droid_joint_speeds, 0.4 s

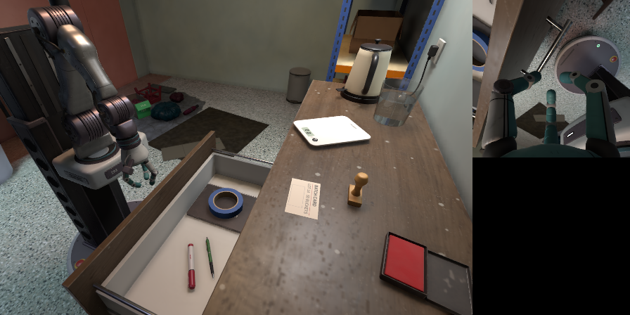R joints 11 8 140 24 165, 308 -46 156, 14 -3 -99, -99 -8 -14, 30, tips 0 -23 121, 18 10 120, -18 10 121. Torso joints 415. Camera 785 -433 654, -33 73 -60, 91 41 -1

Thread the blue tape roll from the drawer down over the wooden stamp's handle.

[-0.27, -0.23, -0.45, 0.64, -0.41, 0.67, 0.000, -0.036, 0.013, 0.044, 0.024, 0.021, -0.044, 0.024, 0.021, 0.000]
